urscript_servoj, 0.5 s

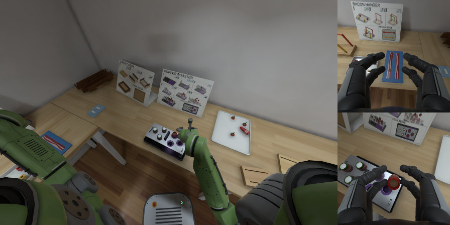R joints -24 -48 57 115 130 101 -99, 446 -121 167, 69 -4 -73, -6 -100 0, 27, tips 19 -22 147, 18 22 147, -18 22 147, -18 -22 147. L joints 50 -12 77 66 140 93 -107, 413 682 313, 35 74 -58, 91 -42 0, 40, tips 18 28 147, 18 -28 147, -18 -28 147, -18 28 147. Torso joints 758. Base. Camera 108 -2 741, 65 -3 -76, -5 -100 0
servoj([-0.4152, -0.8325, 0.9899, 2.0027, 2.2755, 1.7643, -1.7294]) # right
rq_move(200) # right
set_thumb([0.019, -0.022, 0.147]) # right
set_index([0.018, 0.022, 0.147]) # right
set_middle([-0.018, 0.022, 0.147]) # right
set_ring([-0.018, -0.022, 0.147]) # right
servoj([0.8813, -0.2029, 1.3486, 1.1536, 2.4462, 1.6268, -1.8663]) # left
rq_move(175) # left
set_thumb([0.018, 0.028, 0.147]) # left
set_index([0.018, -0.028, 0.147]) # left
set_middle([-0.018, -0.028, 0.147]) # left
set_ring([-0.018, 0.028, 0.147]) # left
set_torso([0.758])
set_base([0.000, 0.000, 0.0000])

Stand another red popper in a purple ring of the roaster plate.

servoj([-0.5890, -0.8505, 0.8473, 2.0630, 2.2198, 1.5754, -1.5023]) # right
rq_move(199) # right
set_index([0.018, 0.022, 0.146]) # right
set_middle([-0.018, 0.017, 0.146]) # right
set_ring([-0.018, -0.016, 0.145]) # right
servoj([0.8820, -0.2034, 1.3485, 1.1543, 2.4478, 1.6264, -1.8668]) # left
rq_move(174) # left
set_base([0.000, 0.000, 0.0001])
